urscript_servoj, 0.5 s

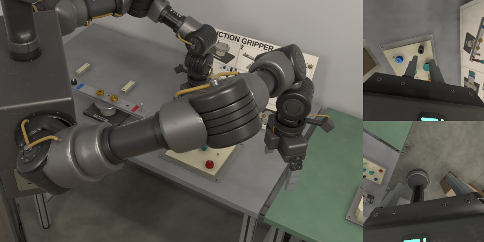R joints 126 25 -126 89 -72 32 148, 574 -268 417, 0 0 -100, 0 -100 0, 110. L joints 82 34 -107 81 -67 -3 -114, 555 304 112, -1 0 -100, 94 33 -1, 31. Torso joints 941. Base. Camera 104 -1017 1311, 22 71 -67, 96 -26 3
servoj([2.1955, 0.4409, -2.2045, 1.5492, -1.2493, 0.5643, 2.5908]) # right
rq_move(0) # right
servoj([1.4276, 0.5938, -1.8752, 1.4126, -1.1772, -0.0531, -1.9819]) # left
rq_move(184) # left
set_torso([0.941])
set_base([0.000, 0.000, 0.0000])

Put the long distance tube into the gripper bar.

servoj([2.1961, 0.4422, -2.2043, 1.5501, -1.2494, 0.5647, 2.5906]) # right
servoj([1.3714, 0.5132, -1.8921, 1.2632, -1.1211, -0.0435, -2.0394]) # left
set_base([0.000, 0.000, 0.0002])
